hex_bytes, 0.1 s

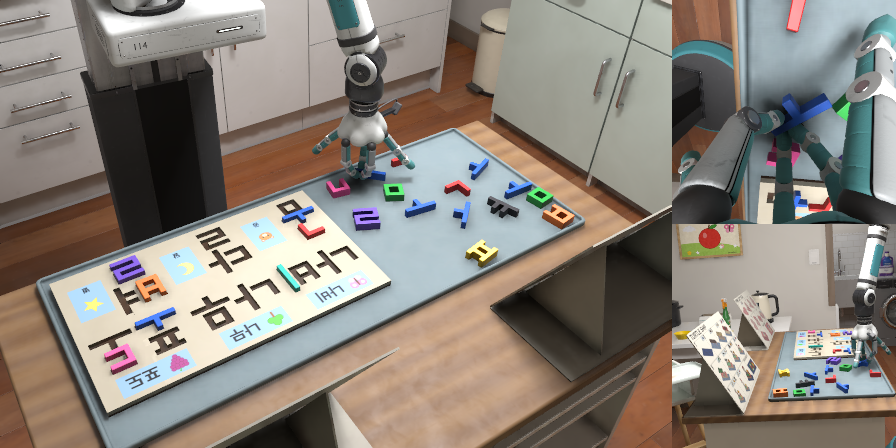R 65 862 1204, 0 100 0, -23 0 -97, 9, tips 0 -13 147, 105 -34 136, 7 10 147, -7 10 147, -108 -35 134. Base. Camera 1698, 1 65 76, 100 -1 0

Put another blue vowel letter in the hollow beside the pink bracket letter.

7CE85E77D7F87E7855FFF800800800800800800800800800800800800800800800800800800
